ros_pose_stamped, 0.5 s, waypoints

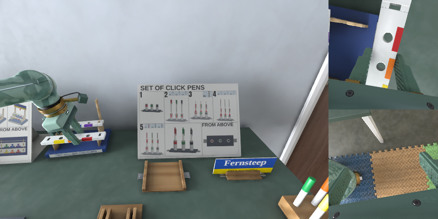R 421 -437 141, 35 24 -91, 57 -82 0, 110. L 469 520 128, 28 -4 -96, -78 -59 -21, 36. Base. Head 28 27. Camera 230 44 455, 78 43 -45, 48 -88 0
right_pose: {position: {x: 0.4210, y: -0.4369, z: 0.1411}, orientation: {x: -0.931, y: -0.294, z: -0.207, w: 0.063}}
right_gripper: {position: 0.1100}
left_pose: {position: {x: 0.4688, y: 0.5198, z: 0.1283}, orientation: {x: -0.880, y: 0.453, z: -0.136, w: 0.047}}
left_gripper: {position: 0.0363}
base: {forward: 0.0000, left: 0.0000, turn_left: 0.000}
head: {pan: 0.497, tilt: 0.467}

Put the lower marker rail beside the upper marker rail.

right_pose: {position: {x: 0.4211, y: -0.4369, z: 0.1411}, orientation: {x: -0.931, y: -0.294, z: -0.206, w: 0.062}}
left_pose: {position: {x: 0.4775, y: 0.5687, z: 0.1317}, orientation: {x: -0.885, y: 0.444, z: -0.131, w: 0.050}}
left_gripper: {position: 0.0003}
base: {forward: 0.0001, left: 0.0000, turn_left: 0.000}
